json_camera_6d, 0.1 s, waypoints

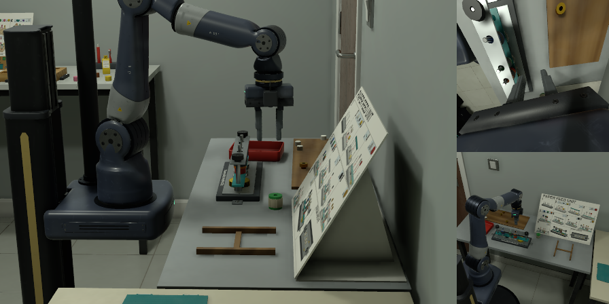R 97 -40 1815, 2 97 25, 100 -3 5, 34. Base. Camera 570, -2 -96 -27
{"arm": {"position": [0.097, -0.040, 1.815], "rotation": [-0.052, -0.254, 0.966, 0.998, -0.030, 0.046], "gripper": 0.034}, "base": [0.000, 0.000, 0.000]}

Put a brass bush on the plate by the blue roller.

{"arm": {"position": [0.135, -0.030, 1.864], "rotation": [-0.045, -0.259, 0.965, 0.999, -0.034, 0.038], "gripper": 0.034}, "base": [0.000, 0.000, 0.000]}
